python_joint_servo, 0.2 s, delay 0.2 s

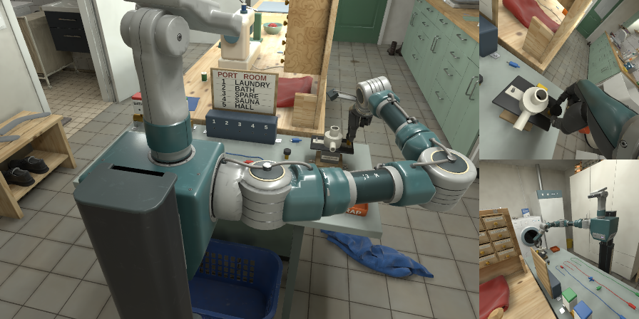R joints 87 72 -80 94 75 -63 25, 593 -372 1007, 0 0 -100, 100 -1 0, 13, tips 14 27 124, 17 67 125, 6 43 66, -9 40 59, -21 39 54. Torso joints 668. Base. Camera -380 -223 1558, 80 18 -58, 22 -97 0
arm.servo_j([1.515, 1.257, -1.394, 1.640, 1.301, -1.097, 0.438])
arm.gripper.move(0.013)
arm.move_thumb(0.014, 0.027, 0.124)
arm.move_index(0.017, 0.067, 0.125)
arm.move_middle(0.006, 0.043, 0.066)
arm.move_ring(-0.009, 0.040, 0.059)
arm.move_little(-0.021, 0.039, 0.054)
torso.move(0.668)
base.move(0.000, 0.000, 0.000)

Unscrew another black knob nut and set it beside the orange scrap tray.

arm.servo_j([1.546, 1.099, -1.429, 1.672, 0.947, -1.559, 1.353])
arm.gripper.move(0.000)
arm.move_thumb(0.016, 0.037, 0.122)
arm.move_index(0.017, 0.058, 0.123)
arm.move_middle(0.007, 0.043, 0.072)
arm.move_ring(-0.010, 0.040, 0.065)
arm.move_little(-0.021, 0.039, 0.058)
